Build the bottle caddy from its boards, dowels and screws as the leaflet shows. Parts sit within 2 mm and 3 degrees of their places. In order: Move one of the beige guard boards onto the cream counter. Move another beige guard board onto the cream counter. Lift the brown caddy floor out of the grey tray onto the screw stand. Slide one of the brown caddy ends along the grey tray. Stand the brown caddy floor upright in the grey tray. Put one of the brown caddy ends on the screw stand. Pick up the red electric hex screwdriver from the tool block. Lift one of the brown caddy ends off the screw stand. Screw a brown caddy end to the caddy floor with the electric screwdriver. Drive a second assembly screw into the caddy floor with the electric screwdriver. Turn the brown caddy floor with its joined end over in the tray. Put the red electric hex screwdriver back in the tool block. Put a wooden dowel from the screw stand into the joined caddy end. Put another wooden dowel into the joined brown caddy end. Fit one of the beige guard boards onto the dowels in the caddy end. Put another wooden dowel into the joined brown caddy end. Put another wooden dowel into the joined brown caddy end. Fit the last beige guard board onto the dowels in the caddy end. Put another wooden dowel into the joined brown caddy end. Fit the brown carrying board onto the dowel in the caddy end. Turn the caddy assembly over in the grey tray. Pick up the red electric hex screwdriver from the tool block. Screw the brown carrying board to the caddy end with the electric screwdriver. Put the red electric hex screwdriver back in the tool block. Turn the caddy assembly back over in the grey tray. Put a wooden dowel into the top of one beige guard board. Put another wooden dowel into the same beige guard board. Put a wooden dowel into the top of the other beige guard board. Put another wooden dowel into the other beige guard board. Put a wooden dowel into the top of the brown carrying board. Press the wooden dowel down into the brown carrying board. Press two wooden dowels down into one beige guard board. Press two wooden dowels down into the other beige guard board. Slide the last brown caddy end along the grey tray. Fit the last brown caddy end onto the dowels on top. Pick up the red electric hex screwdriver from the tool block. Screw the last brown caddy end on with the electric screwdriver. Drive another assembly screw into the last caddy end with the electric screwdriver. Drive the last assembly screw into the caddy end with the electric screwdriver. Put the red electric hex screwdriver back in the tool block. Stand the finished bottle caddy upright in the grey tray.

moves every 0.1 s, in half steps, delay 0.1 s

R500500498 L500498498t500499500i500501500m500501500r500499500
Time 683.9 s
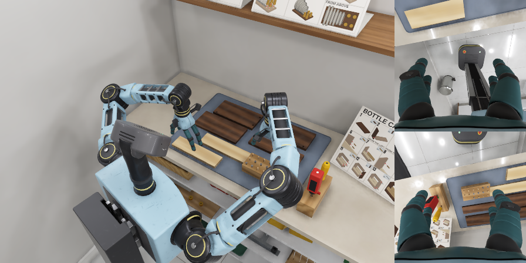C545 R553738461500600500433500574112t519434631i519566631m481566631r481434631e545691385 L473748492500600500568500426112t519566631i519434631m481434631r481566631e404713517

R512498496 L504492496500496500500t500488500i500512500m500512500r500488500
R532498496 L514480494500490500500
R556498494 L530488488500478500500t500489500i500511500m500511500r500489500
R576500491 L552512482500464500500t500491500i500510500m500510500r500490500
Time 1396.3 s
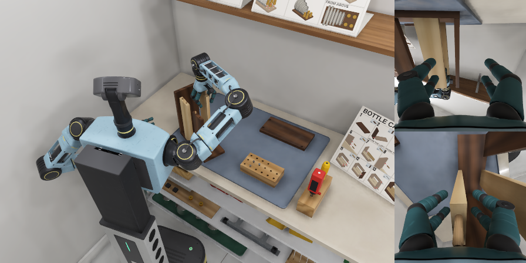C545 R492764565500600500414500449042t518471631i519529631m481529631r481471631e527713498 L429794556585500553447500585086t519551631i519449631m481449631r481551631e317782489

R506520492
R502522496
R500526496
R502530496
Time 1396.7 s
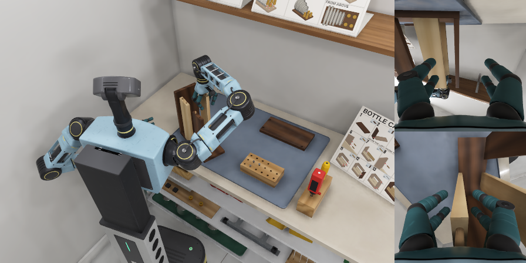C545 R493766563500600500414500449042t518471631i519529631m481529631r481471631e529714496 L429794556585500553447500585086t519551631i519449631m481449631r481551631e317782489

R502532498
R502536498
R502540498
R504542498
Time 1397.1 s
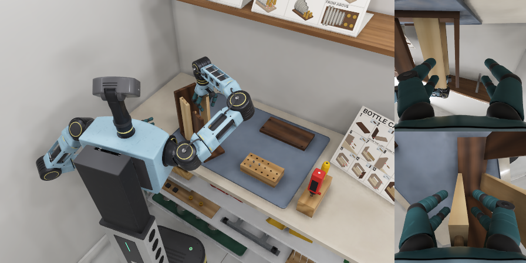C545 R492768563500600500414500449042t518471631i519529631m481529631r481471631e529715496 L429794556585500553447500585086t519551631i519449631m481449631r481551631e317782489

R504546500
hold
hold
hold
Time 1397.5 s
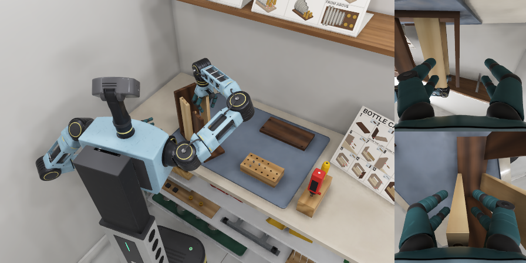C545 R492769563500600500414500449042t518471631i519529631m481529631r481471631e529716497 L428794555585500553447500585086t519551631i519449631m481449631r481551631e317782490

hold
R506516500
R506492500
R504460502e496478492
R502426500
R498398496
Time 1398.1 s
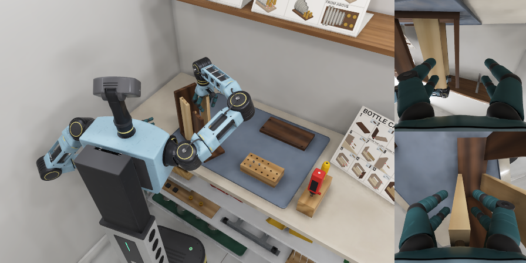C545 R493768563500600499414500449042t518471631i519529631m481529631r481471631e529715496 L429794556585500553447500585086t519551631i519449631m481449631r481551631e317783489

R496392494
R496400496
R500416498
R500446500
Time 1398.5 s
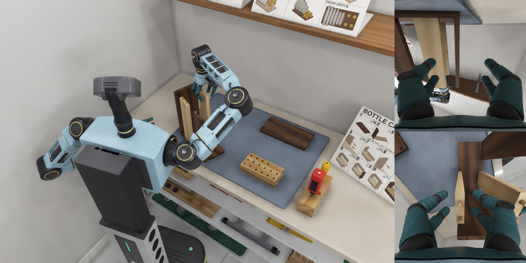C545 R493750563500600500414500449042t518471631i519529631m481529631r481471631e526708496 L429794556585500553447500585086t519551631i519449631m481449631r481551631e317782489

R500472498
hold
hold
hold
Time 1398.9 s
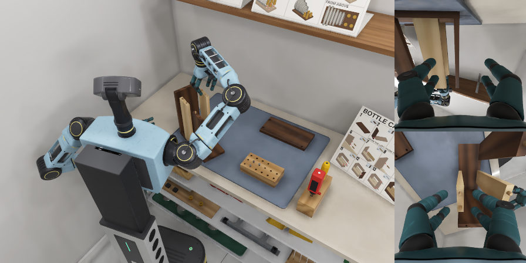C545 R493743563500600500414500449042t518471631i519529631m481529631r481471631e524706496 L429794556585500553447500585086t519551631i519449631m481449631r481551631e317782489

hold
R522494490502508498500t500488500i500512500m500512500r500488500
R544488480504516496500t500486500i500514500m500514500r500486500
R570480467506526492500
R586474459506532490500
